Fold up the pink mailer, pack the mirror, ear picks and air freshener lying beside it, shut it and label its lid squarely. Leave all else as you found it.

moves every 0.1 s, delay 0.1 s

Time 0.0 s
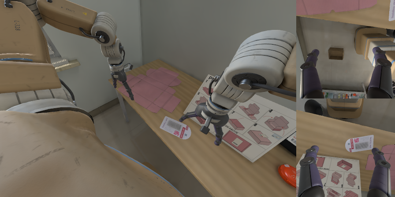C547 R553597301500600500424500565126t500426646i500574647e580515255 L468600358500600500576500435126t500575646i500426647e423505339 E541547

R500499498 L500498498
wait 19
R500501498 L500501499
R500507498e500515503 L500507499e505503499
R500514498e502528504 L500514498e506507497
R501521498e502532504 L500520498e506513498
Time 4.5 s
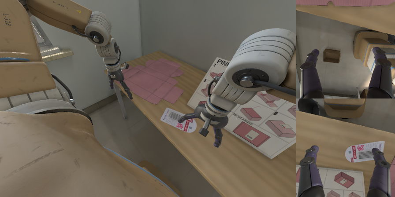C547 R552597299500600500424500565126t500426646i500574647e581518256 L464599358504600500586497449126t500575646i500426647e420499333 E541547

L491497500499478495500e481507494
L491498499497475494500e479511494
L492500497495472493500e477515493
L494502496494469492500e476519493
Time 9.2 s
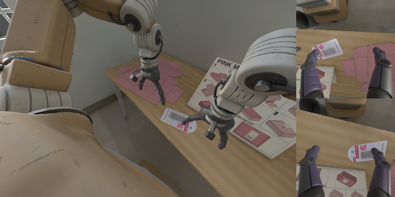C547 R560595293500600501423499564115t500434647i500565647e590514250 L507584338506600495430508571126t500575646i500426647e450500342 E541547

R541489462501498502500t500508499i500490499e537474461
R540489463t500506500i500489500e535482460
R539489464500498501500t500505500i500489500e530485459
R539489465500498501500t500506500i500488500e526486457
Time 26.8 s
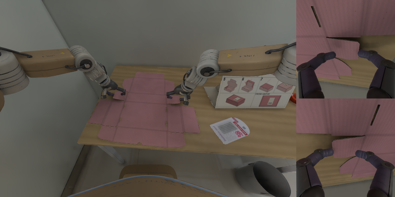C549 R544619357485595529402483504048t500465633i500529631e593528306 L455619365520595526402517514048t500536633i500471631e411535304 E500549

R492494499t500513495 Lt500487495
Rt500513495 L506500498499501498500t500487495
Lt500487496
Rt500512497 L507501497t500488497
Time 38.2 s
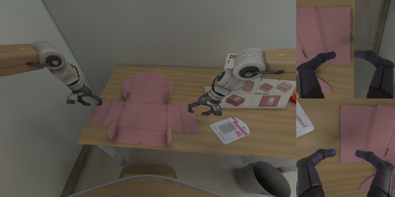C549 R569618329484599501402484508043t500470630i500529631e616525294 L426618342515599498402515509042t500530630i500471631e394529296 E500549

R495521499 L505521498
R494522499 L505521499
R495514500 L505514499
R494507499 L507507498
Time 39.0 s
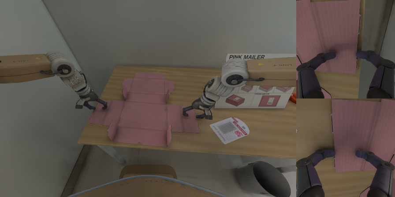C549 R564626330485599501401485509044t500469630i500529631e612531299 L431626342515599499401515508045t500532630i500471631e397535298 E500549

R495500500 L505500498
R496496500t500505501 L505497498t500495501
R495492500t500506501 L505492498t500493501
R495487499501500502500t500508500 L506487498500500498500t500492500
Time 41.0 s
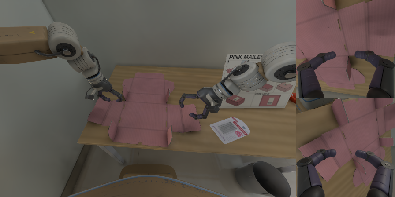C549 R541596316439579502435449557042t500471630i500529631e629531283 L465603337519598503407518532042t500529630i500471631e410522302 E500549

R464507469477521522500 L559499490507513507500
R464511469475520522500e507532492 L555504491507511507500
R464513470475519522500e503536494 L549512491505509505500
R465514471475519522500e500540494 L536524494503506502500
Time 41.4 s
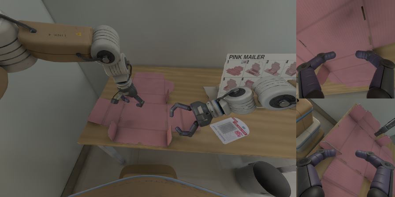C549 R527600304420560500468458585042t500471630i500529631e632541281 L487605334510599509412505547043t500530630i500471631e429519306 E500549

R467514472477518520500 L524532496
R480508483486511513500 L513532498501500500500
R492503493 L508531498
L504527498
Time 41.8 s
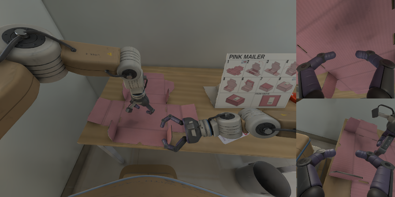C549 R516604296409540503495479598042t500471630i500529631e631555279 L497618333509599510413503550043t500530630i500471631e443527307 E500549

L500522499
L498518499
L498515499
L499511498
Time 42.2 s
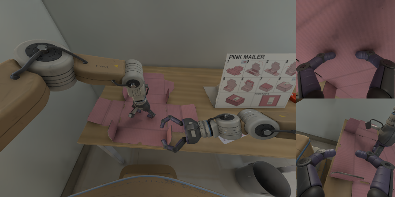C549 R516604296408540504495479598042t500471630i500529631e631556279 L498627334509599511413503550043t500530627i500470629e446535308 E500549

Lt500500503i500501502
L499510498t500500504i500501503
hold
Lt500498503i500502502
Lt500494501i500507500
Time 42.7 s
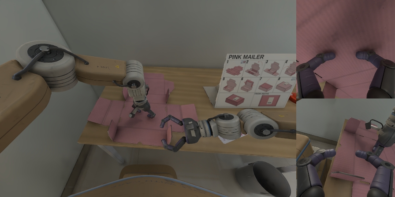C549 R516604296408540504495479598042t500471630i500529631e631556279 L498627334509599511413502550043t500530627i500470628e446535308 E500549

R500509501 Lt500491500i500512498
R500526503 Lt500490500i500514497
R501534505 Lt500493501i500509499
R502530509 Lt500499504i500501502
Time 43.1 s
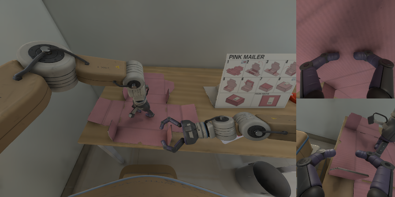C549 R517611297408540503495479598042t500471630i500529631e630559279 L497628334508599511413501550026t500523624i500481625e447535308 E500549

R502516513499500500500 Lt500502505i500496504
R500495516498500501500 Lt500503505i500494504
R499482519496500502500 Lt500504505i500492504
R499477521495500503500e496488510 Lt500505505
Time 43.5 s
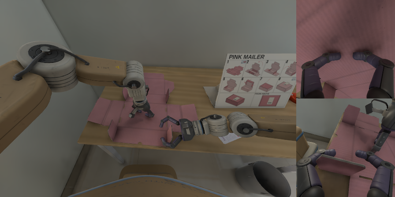C549 R517614304407538501494483598043t500470630i500529631e627561281 L497628334508599511413502550025t500523625i500482626e446535308 E500549

R499478525494499504500e494490511 Li500492504
R499481529494499505500e492493512 Li500492504
R499486532493500505500 Lt500504505
R500492533493500504500
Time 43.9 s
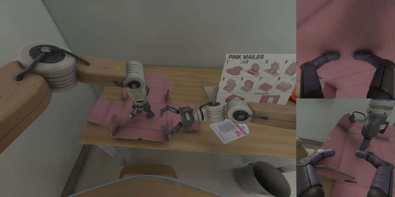C549 R517607316405531498495492600044t500469630i500529631e624558286 L497628334508599511413502550028t500524625i500480626e446535308 E500549

R500498533494499504500t500502500
R500503531494499505500 Li500493504
R499508528494500505500t500503500
R499511525495500504500 Lt500505505
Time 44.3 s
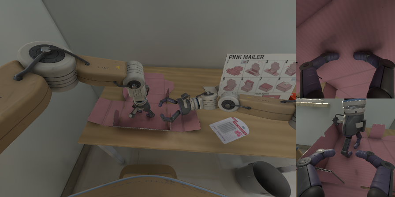C549 R517607329403525494494503600043t500470630i500529631e617562291 L498628334508599511413502550029t500524625i500479626e447535308 E500549

R503501521493505499500 Li500493504
R510478515490514491500
R512470522487519488500
R507481539486519492500t500499500
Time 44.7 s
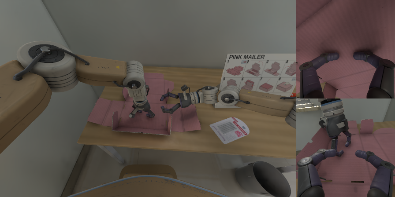C549 R520603337405531503509515598041t500472630i500529631e618560291 L498628334508599511413502550029t500524625i500479626e446535307 E500549

R501493552486518496500e481504514
R499496558486518498500e471512518
R499505549487516498500e469514516
R499519536490513498500e469516512
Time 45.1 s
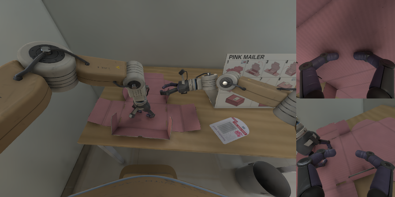C549 R521601362411541521537536585042t500471630i500529631e609560297 L498628334508599511413502550030t500525625i500478626e446535307 E500549

R499530519494508499500e474520506
R498536503498504499500e482523499
R498528490500501500500e494523493
R497508482501500501500e506518488
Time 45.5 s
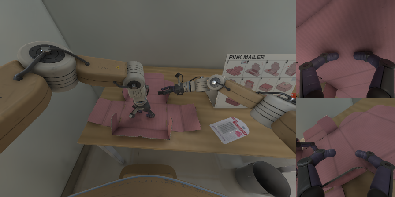C549 R521614366413543525544541580042t500471630i500529631e602567298 L498628333508599511413502550030t500525625i500478626e447535307 E500549

R497490479502498502500e512511488
R497478479502496504500
R497475477502495505500
R496476474502495506500i500497500
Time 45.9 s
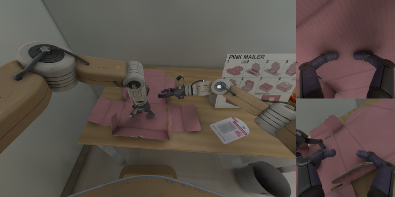C549 R520609359411538523539541583045t500471630i500532631e607572293 L498628333508599511413502550030t500524625i500478626e446535307 E500549

R496481470502495506500i500496499
R496485468502495506500
R495490466501495507500i500495499
R495495464501495507500
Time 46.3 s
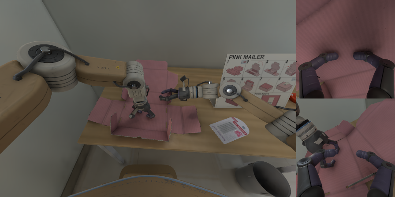C549 R519600345406528517527539588044t500471630i500531630e615575286 L498628333509599511413502550031t500524625i500477626e446535308 E500549

R495502465500495507500i500495500
R496508467499495508500
R496513470498495508500e505511485
R497517476497496507500
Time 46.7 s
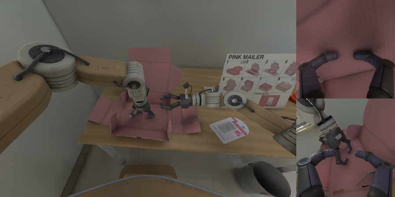C549 R518600333403520511517537591038t500471630i500525630e619578280 L498628334509599511413502550031t500524625i500477626e446535308 E500549

R498517484496497505500i500502500
R500514493495499504500i500505501
Ri500507501
Ri500508501
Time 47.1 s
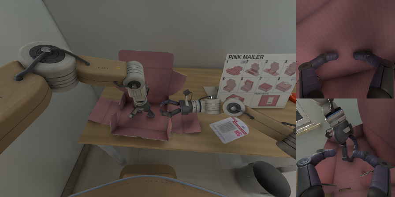C549 R517602328402517509514537592035t500471630i500523630e620580277 L498628334509599511413502550031t500524625i500477626e447535308 E500549

Ri500509501
Ri500509500
Ri500509500
Ri500509500
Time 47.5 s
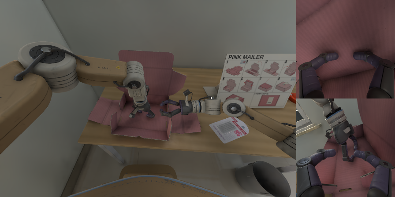C549 R517602328402517509514538592039t500471630i500526631e620580277 L498628334509599511413502550031t500524625i500477626e447535309 E500549

Ri500509500
hold
Ri500508500
hold
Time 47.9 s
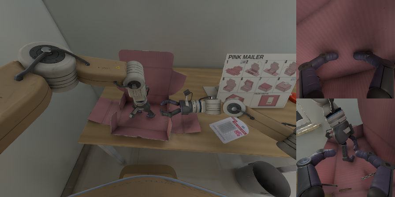C549 R517602328402517509515537592042t500471630i500529631e620580277 L498628334509599511413502550031t500524625i500477626e447535309 E500549

hold
hold
Ri500505500
R499507498 L494495498497498497500
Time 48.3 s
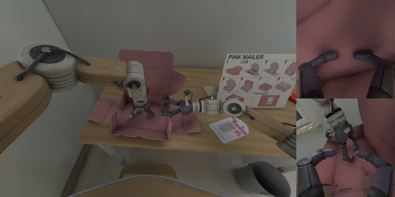C549 R517602328402517509515537592043t500471630i500531631e620580277 L498628334509599511413502550031t500524625i500477626e447535309 E500549

R499507495 L487473497494496494500t500506505i500494504
R499506494i500504500 L482453496492494491500t500505503i500495502e460472501
R499506495 L480445494492492491500i500496501
L479448492488487489500
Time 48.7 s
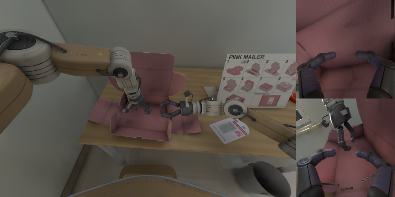C549 R517603326402517509515538591044t500471630i500531631e621580275 L492612332519598503410516541044t500531630i500470630e432526308 E500549

Ri500503500 L477455490482478484500t500501500
L476467488478470480500
Ri500502500 L476477487475466479500
L477484487474465478500
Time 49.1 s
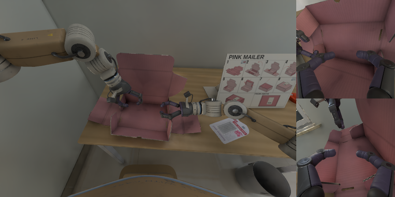C549 R517603326402517509515538591044t500471630i500531631e621580275 L484598327543590490410543502046t500532630i500469631e413527305 E500549

L479487485474465478500
Ri500501500 L480492481471467478500
L482498476467472478500e454536459
L485504473464477477500
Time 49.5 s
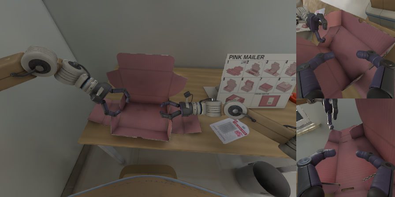C549 R517603326402517509515538591043t500471630i500530631e621580275 L476594319578561487447553434046t500532630i500469631e382546287 E500549

R500504499 L487510469464481476500
L490519474469485480500
L494529488480491487500
Ri500501500 L499530503489495492500
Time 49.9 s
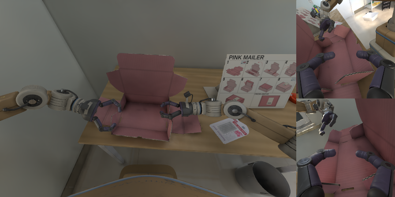C549 R518603326402517509515538591043t500471630i500530631e621580275 L472599310594532486476530408046t500532630i500469631e374557274 E500549

L502519515496497495500
L503506523499498496500
L504495527500498496500
L504491528500498496500
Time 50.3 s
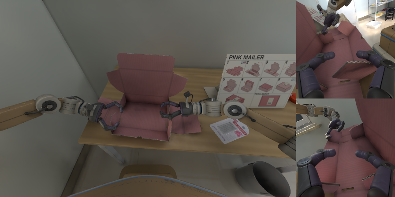C549 R517603326402517509515538591042t500471630i500529631e621580275 L472606317597523488482526405047t500532630i500469631e378565276 E500549

L505493530499498496500
L505498529499498496500
L505503526500498496500
Ri500501501 L503504518
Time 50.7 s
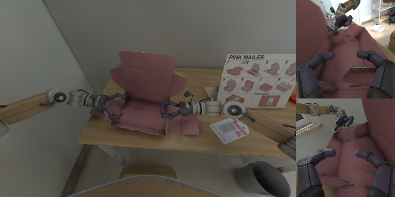C549 R517603326402517508514538591042t500471630i500529631e621580275 L474604330598517490486525404047t500532630i500469631e385566283 E500549

L501505508501499499500t500499500
L500505502
Lt500499499
Ri500500499
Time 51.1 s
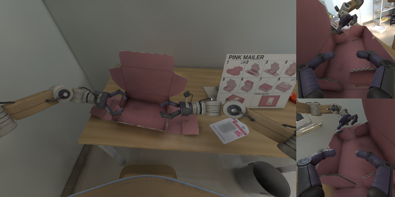C549 R517603326402516508514538591043t500471630i500530631e620580276 L474604334598517491487523404046t500532630i500469631e389566287 E500549

hold
L500506501500501498500
L500509506494502498500
L501511509490503499500
L501512510490504499500t500500501
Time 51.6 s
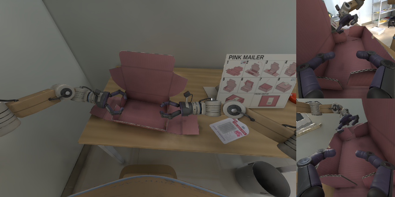C549 R517603326402516508514538591042t500471630i500529631e620580276 L474605337598516488486515402046t500531629i500469631e394565292 E500549

L502511509491504499500
L503511507493503499500
R500495497 L504510503497502499500
R500478496 L506511499
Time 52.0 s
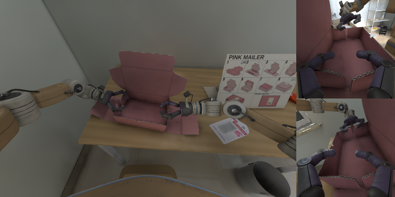C549 R517603326402517508514538591042t500471630i500529631e621580275 L475608341597515481480499402046t500532630i500469631e406564299 E500549

R511470497502497495500 L505512497500500498500
R531481498510494483500
R546493500515491475500i500499500
R553500500518489471500 L500511495
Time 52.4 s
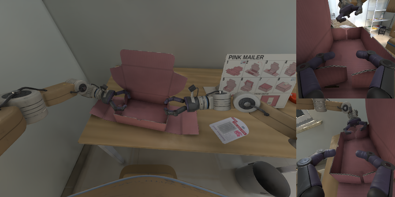C549 R524595325404527506515531594043t500471630i500530631e626572277 L477609342597516480480501402046t500531630i500469631e408564300 E500549

R553505500516490470500
R551508498513491469500 L499511495498499497500t500500501
R548511496509493470500
R544515493503496472500 Lt500500501
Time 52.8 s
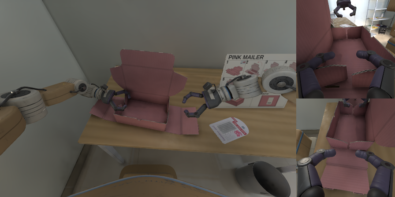C549 R547598325423564505508503600042t500471630i500529631e632555278 L477609342597517480480501402046t500532630i500469631e407564300 E500549

R542518491499498472500e499475508
R540518492498499473500e497473510
R531513494498500479500e496480509
R514505496499500490500e498490504
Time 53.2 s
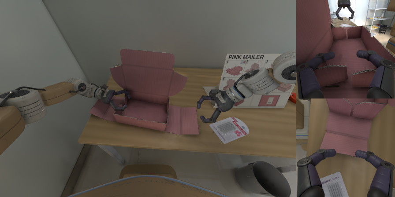C549 R569607322458591504504498600042t500471630i500529631e633543280 L477609342597517481480501402047t500532631i500469631e407564300 E500549

hold
R499499500
Lt500499501
R499510499499502504500 Lt500503505i500496504
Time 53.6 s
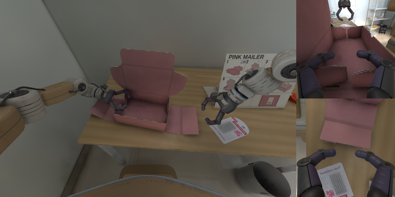C549 R571608322462593503504498600042t500471630i500529631e632542281 L477608342597517481480501402047t500532631i500469631e407563300 E500549

R502529497498505511500 L499511494i500495505
R502540497498506518500e514520473 Li500495504
R500539498500504523500 L499511494t500501501
R491528501502502522500 Li500499501
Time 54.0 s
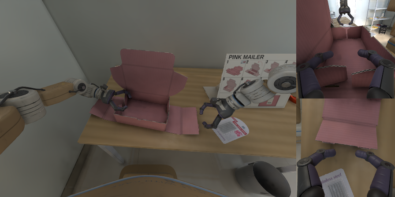C549 R571619321449586503510503599042t500471630i500529631e636548275 L477609342597517481480501402056t500536636i500464635e407563300 E500549

R476513505503501517500 L499511494
R466503507503500512500 Lt500500499i500501500
R462500507502499510500
R464499506502499508500 Lt500498499i500505500
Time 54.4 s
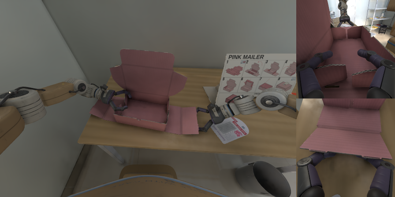C549 R560626323427568505510503599042t500471630i500529630e634558274 L477609341597517480480501402055t500535636i500463636e407563300 E500549

R466498506503499506500 Lt500495498i500510498
R468492505508495504500 Lt500492497i500514497
R472484505516489502500i500501501 Li500512497
R475478504524482500500 Lt500496498i500507498
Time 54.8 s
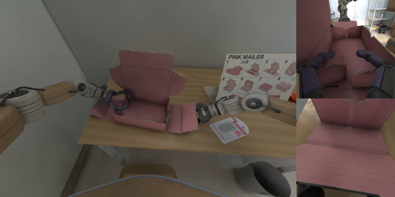C549 R547625325422562506506498600042t500471630i500529630e631561277 L477609341596517480480501402044t500531634i500470634e406563300 E500549

R478475503532477499500 L500511494t500499499i500503499
R481475502537474497500e498488508 Lt500502500i500499500
R484477502540473495500e499487507 Lt500503501i500496501
R487480502539473494500e498489507 Li500496501
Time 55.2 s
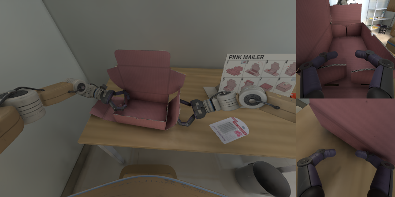C549 R538616327420560508475455586042t500471630i500529631e629559280 L476609341597517481480501402039t500530632i500474632e406563299 E500549

R490483502539474491500i500501500e498489507 Lt500502501i500496501
R488488502534476488500i500501500e493487513
R483493503526479483500 Lt500502500i500497500
R479499504516485480500i500501500
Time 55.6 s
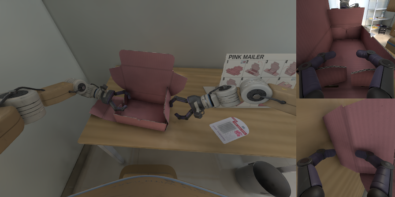C549 R532609329425565513440426529041t500471630i500528630e625551287 L477609341597517480480501402046t500532633i500470633e406563300 E500549

R477505503504493479500i500503501 Li500497500
R481509502498498483500
R490507501498500490500i500507505
Ri500505504
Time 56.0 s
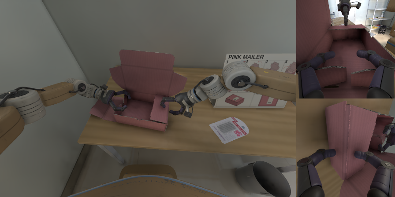C549 R525610330442581511421441515042t500471630i500529629e613546298 L477609341597517480480501402048t500533633i500468633e407563300 E500549

Ri500503504
hold
R499501499i500500502
R498505499500501495500t500512500i500501500
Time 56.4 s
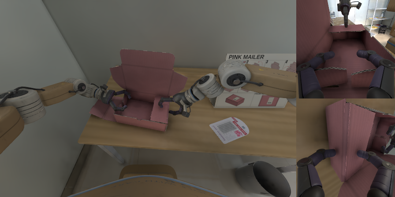C549 R525610330444582511420442515046t500471630i500533632e613546298 L477608341596517480480501402049t500533633i500468633e406563300 E500549

R496511499502501487500t500504499i500494499
R496515499505502481500i500493498
R495516498508503480500
R498516498509503479500i500496500
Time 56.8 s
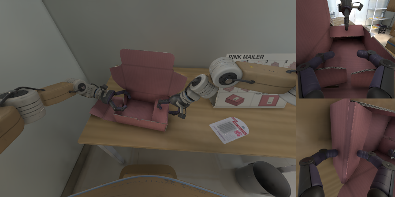C549 R525615330461590518410459513040t500474629i500530631e600542305 L477608341596517480480501402049t500533633i500467633e406563300 E500549

R501514498510504479500t500503500i500497499e449483515
R502513499512505479500i500496499e443476513
R503509499513506480500t500503499i500495498e437477507
R503506499513506483500t500503499i500494498e437481501 Le503512496
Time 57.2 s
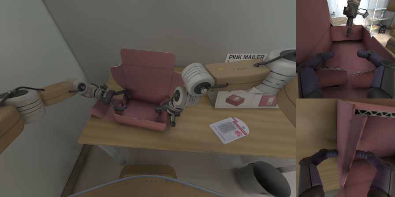C549 R526621330491593534402485514035t500476629i500528630e577534310 L477609341596517480480501402049t500533633i500467633e407563300 E500549

R502504500512505486500t500503499i500494498e443486496
R502503500509504491500t500503500i500494499e459495495
R501500499504502496500t500503499i500494499
Rt500504499i500493499
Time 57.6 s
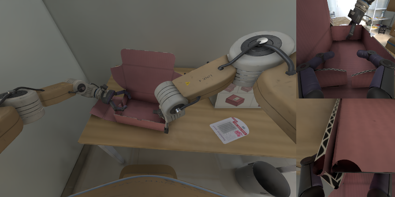C549 R528623331509587549402500519027t500480628i500523628e560530308 L477609341596517480480501402050t500533633i500467633e407563299 E500549

R501500499500500500500
Rt500504500i500494499
Rt500504500i500495499
Rt500504499i500495498
